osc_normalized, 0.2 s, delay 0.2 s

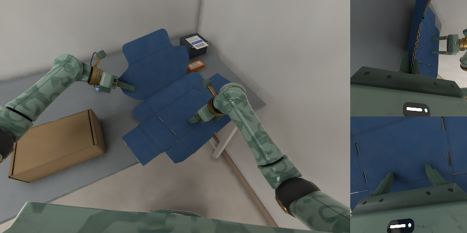R 518 -64 18, 32 33 -89, 72 -70 0, 84. L 577 223 89, 25 -75 -61, -60 -61 51, 2. Base. Camera 143 6 544, 56 5 -83, 9 -100 0

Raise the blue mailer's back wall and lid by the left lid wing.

[0.000, 0.000, 0.000, 0.000, 0.000, 0.000, -0.53, -0.097, -0.101, 0.115, 0.078, -0.074, 0.006, 1.00, 0.000, 0.000, 0.000]
